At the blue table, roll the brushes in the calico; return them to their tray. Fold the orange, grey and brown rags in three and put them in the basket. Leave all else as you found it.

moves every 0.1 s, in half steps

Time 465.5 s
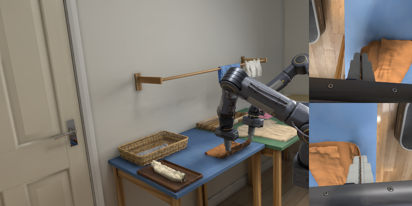C512 R628645627482598495564508424002e701540621 L586644591508598518436491576002e576540518

hold
R501498499499500499500
R501498499494500494500 L499500499493500496500
R500500500486500489500 L499500499486500489500
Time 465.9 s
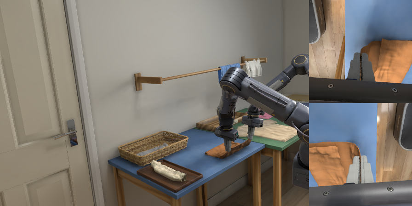C512 R628645627484599494564506424002e700541621 L586645591509598516436493576002e575541518

R499500504480500483500 L496498502480500483500
R499498507477500481500 L496498502477500481500
R497496506477500481500 L496498502476500479500
R499496504478500482500 L497498500477500481500
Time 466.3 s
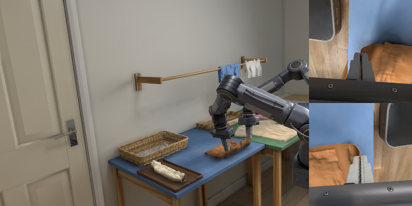C512 R627645628497598478564485424002e696549625 L585645592522598501436514576002e573549523

R500496503481500485500 L497496500481500485500
R501496501486500489500 L500496500486500489500
R501498501493500493500
hold
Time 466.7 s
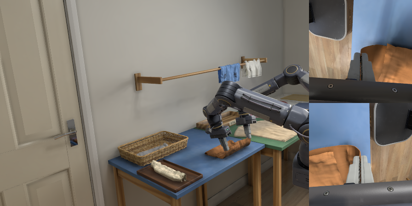C512 R627644629505595468562472426002e692555626 L584644592531595491438527573002e573554527

R501498499 L500498497500500500500
hold
B501500500
B509500500
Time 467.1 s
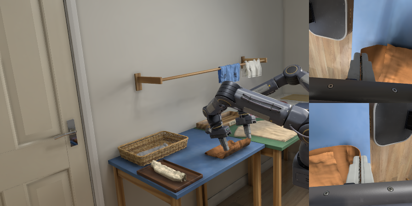C512 R627644629505595468562472426002e691555626 L584644592531595491438527573002e572554527

B523500500
B538500500
B547500500
B547500500
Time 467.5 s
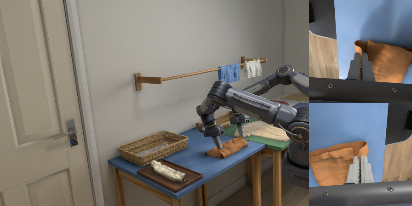C512 R618644639505595468562472426002e682555636 L575644603531595491438527573002e564555537

B541500500
B527500500
hold
hold
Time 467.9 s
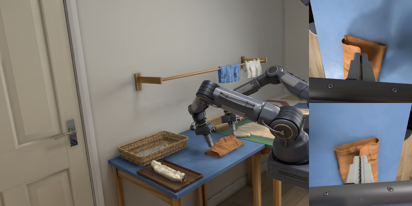C512 R610645649505595468562472427002e675554645 L567644612531595491438527573002e556554546

hold
hold
hold
hold
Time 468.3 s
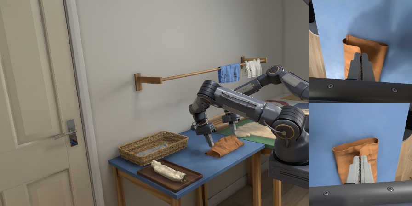C512 R611644648505595468562472426002e675555645 L568644611531595491438527573002e556554546

hold
R499502501493500493500 L499502501493500493500
R494508506483500486500e465556508 L494508506483500486500e501554531
R492514509477500481500e453580508 L492514509478500482500e501576542
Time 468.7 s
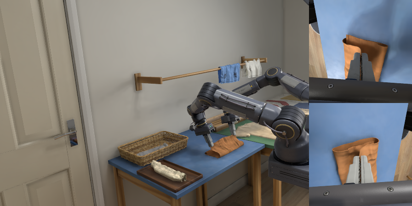C512 R610645649509592463560465428002e672559645 L567645612535593486439534572002e556559549

R493514507477500481500 L493514507476500482500e510580548
R494514506480500483500 L494514506480500483500e518570551
R494518506481500485500 L496518504483502486500
R494520506486500486500 L493520504486500489500
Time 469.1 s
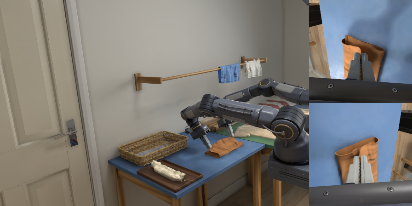C512 R608648651520584449555447435002e662574644 L566648614546585473445551566002e559573558

R494522503487500488500 L494522503486500489500
R496518504490500490500 L494518503487500490500
R499514501493498493500 L499514501490500493500
R501506499496498496500 L500506500
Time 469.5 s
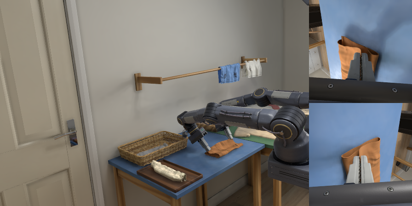C512 R607653652526578443551439440002e652587639 L564652615552578466448561560002e565585566

R503502497
hold
hold
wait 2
R504498496 L501498496
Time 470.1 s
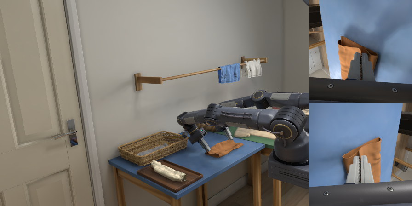C512 R607653652527577442550438440002e650589638 L564653615552578465448561560002e566586567

L503498494
R504498496
hold
hold
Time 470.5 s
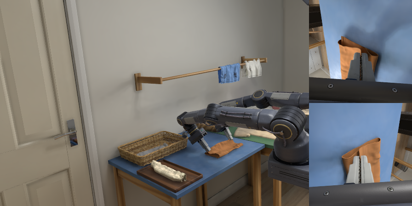C512 R607653652527577442550438440002e651588638 L564653615552578465448561560002e565586566

R503498497500500500512 L503500497500502500512
hold
L501498496500500500500
hold
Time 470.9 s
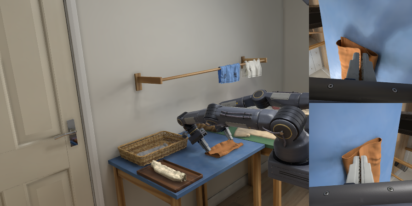C512 R607653652527577442550438440002e651588638 L564653615552578465449561560012e565586566

hold
hold
hold
hold
R503496497501500501500 L501498499
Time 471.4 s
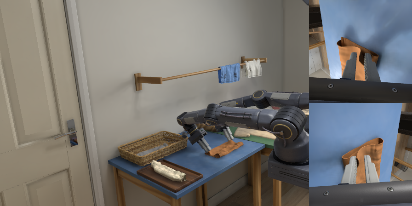C512 R607653652527577442550438440014e651588638 L564653615552578465449561560014e565586566

R500496503504500504500 L497496503504500504500
R496494507509500508500 L494494506510500507500
R492490511513500512500 L490490510514500511500
R489488514516500512500 L488488513516500512500
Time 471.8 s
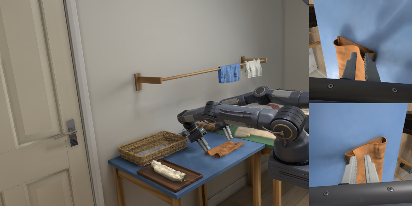C512 R605652654522582448554445436014e654583640 L562652617547583471445554565014e563582564

R489488517517502514500 L485488516517500514500
R488488516517502514500 L485488516517500514500
R490486516514500514500 L488488513516500512500
R492490511512500511500 L492490509512500511500
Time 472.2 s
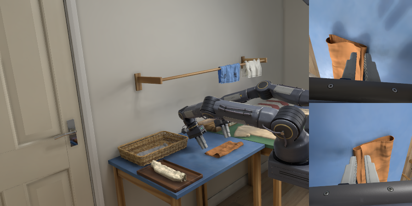C512 R603650658514589457558458431014e659576643 L559650620539590481441541570014e561575560

R496494507 L494494506
hold
hold
hold
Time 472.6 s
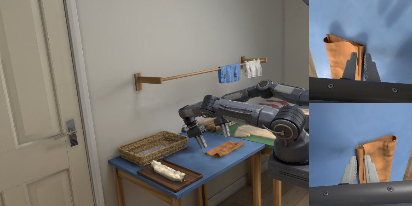C512 R602649658512590459559460430014e660574643 L559649621538591482440539570014e560574560

R504498496502492504538 L504498496506506500538
R506498494503484508500 L506496494510514501500
R505496491504480510500 L504496493511520503500
R505496491504478510500 L506496494511522500500
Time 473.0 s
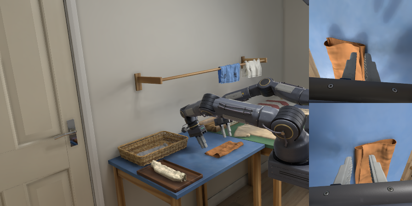C512 R603649657512592462568465436038e662572644 L559649620535592484448534579018e559571558

R506496494505476513500 L506496494513524501500
R507496493505474513500 L507496493513526501500
R507496490505474513500 L508496491514528503500
R507496490505472513500 L507496490514528503500
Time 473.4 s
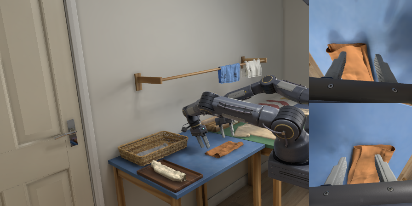C512 R604649656510594467582473449052e666568645 L561649619531594486464525590052e557568554

R508496491505472513500 L508494491513528504500
R507496493506470514500 L508494494513530504500
R505496491506470514500 L508496494514530503500e498482490
R507498490506470511500 L507498490514530503500e495484487
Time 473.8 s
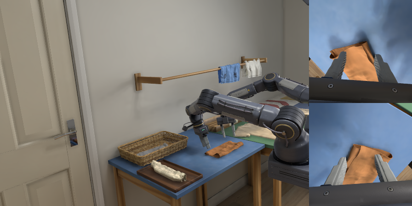C512 R605648655508596473593483467052e670565646 L562648618526596490483515597052e556565551

R508498489506470511500e511482500 L507496490513530504500
R507498490506468511500 L508496491510530504500
R508496491506470511500 L508496491510530504500
R507498490506470508500 L508500491510530504500
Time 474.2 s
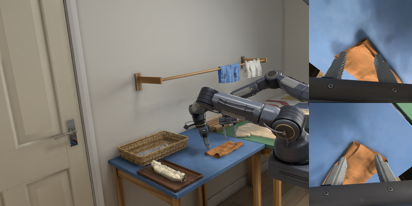C512 R607648653505597478599492488052e673562647 L563648616521597492505507600052e555562548

R508498491507470510500 L508500491511532505500
R507500490507468510500 L508498491511532505500
R508500489507466510500 L510500490511534505500
R507500487507466510500 L510500490510534504500
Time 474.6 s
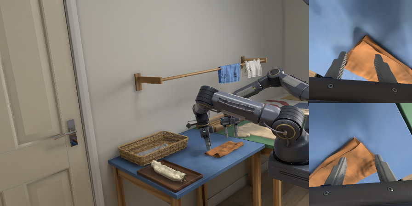C512 R608648651503599484599499512052e676559647 L565648615516599495528500596052e554560545

R508502489507466510500 L510500490511534505500
R511502488509464508500 L511500488511536505500
R510500487509464508500 L513502490510536507500
R507500487507466507500 L510504490507534507500
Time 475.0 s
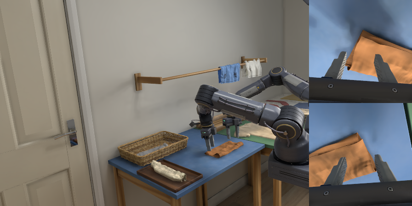C512 R609649649500600491593503537052e680557647 L567648613511599499552495585052e553558542

R507504490507468507500 L508502491507532507500
R507504490507472504500 L508502491506528506500
R507502490507476504500 L508502491506524506500
R504502493506480503500 L507504493504520504500
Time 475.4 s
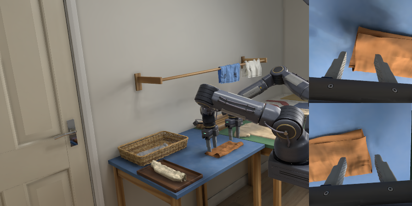C512 R611650647498600495584504554052e682556647 L569649611507600501568494573052e552557541

R504506496504484504500 L504506496504516504500
R504508496503486503500 L503508497503512503500
R503510497501490501500 L503512494501510501500
R503514497503492500500 L501514496501508501500
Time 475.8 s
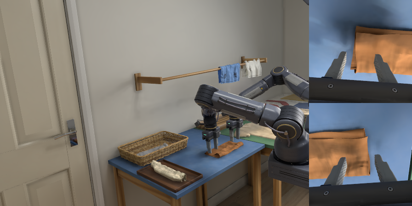C512 R611652647497600497578504562052e683557648 L569652611505600503574494567052e552557540

R503514497503494500500 L503514497501506501500
R503510497501496501500 L503510497501504501500
R501506499 L501506499
R501502499
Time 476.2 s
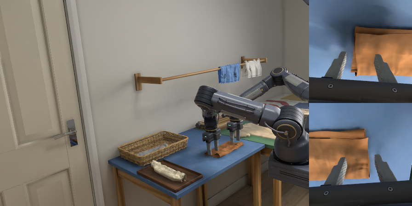C512 R611654646496600498577504564052e682558648 L569654611505600503576494565052e552559541

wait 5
R500498500
hold
hold
hold
R500504497 L501502499
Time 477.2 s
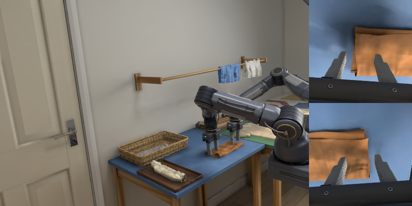C512 R611654647496600498577504564052e682558648 L569654611505600503576494565052e552559541

R500508497 L501508499499502501500
R500510500 L500512500
R500512500 L500512500
R500512500 L500512500
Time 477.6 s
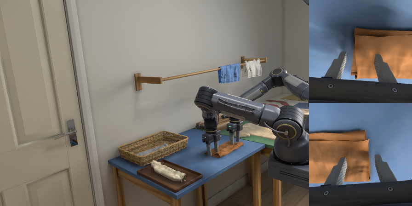C512 R611656647496600498577504564052e681559648 L569656611504600503577495564052e552560542

R501512499 L501512499
R500508500 L500510500
R501506499 L500508500
hold
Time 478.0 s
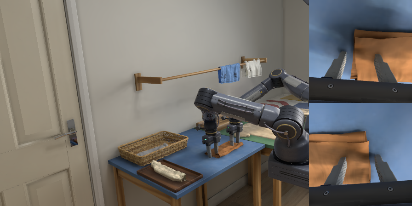C512 R611658647496600498577504564052e681561649 L569658611504600503577495564052e552562543

R501502499
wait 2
R501502499500498500497 L501500499500500500497
R500502497
L503500500
hold
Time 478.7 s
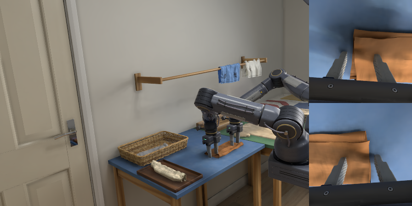C512 R611658647496600498576504564049e681561649 L569658611504600503577495564049e552562543

R500502497500500500497 L503500500501500499497
L504500501
R498502496499500501497 L504500501501500499497
R497502494 L506500503
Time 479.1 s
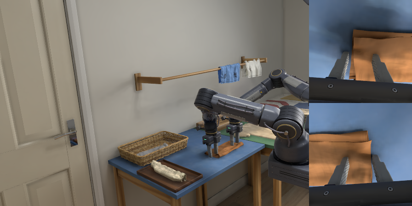C512 R610658646496600497576505564043e681561649 L569658612504600503576495564043e552562543

R497502494499500501497 L507500504501500499497
R496502493 L507500504
R494502492500500503497 L507500504503500497497
R491502492 L509500503
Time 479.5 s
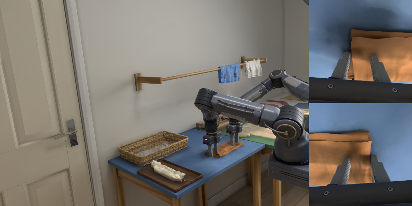C512 R610658646495600497576505564038e681561649 L570658612505600504576494564038e552562543

R493502493497500503497 L509500503503500497497
R494502492 L509502503
R494502492497500503497 L506502503503500497497
R494502492499500504500 L507502504
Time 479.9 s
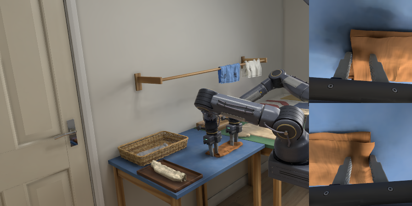C512 R609658645495600496576507564033e680561649 L571658613506600505576492564033e551562543

R494502492497500506497 L509500505503500497497
R494502492 L511502505
R494502492496500504497 L509502503504500496497
R491502492 L509502503
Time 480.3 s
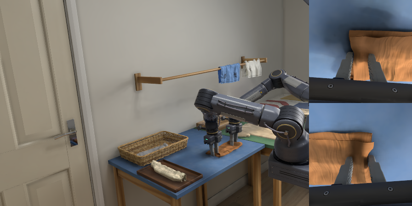C512 R608658644493600495576509564028e681562649 L572658614507600506576491564028e551563543

R493502493497500503497 L506502503501500496497
R494504492 L507502504501502496500
R496502493497500503497 L506502503503500497497
L506502503503500497500
